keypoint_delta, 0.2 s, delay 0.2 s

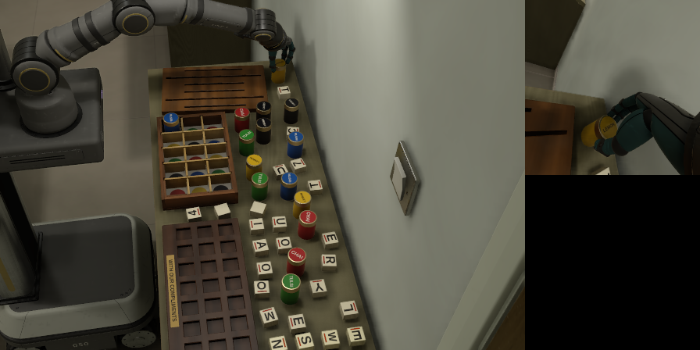R 76 1083 1388, 0 100 0, 59 0 81, 40, tips 13 13 105, 18 65 105, 3 65 106. Base. Camera 1139, 2 74 67, 100 -3 0

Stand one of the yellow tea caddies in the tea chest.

R499501499512501517489501485t500502500i500497500m500493500 B500500500
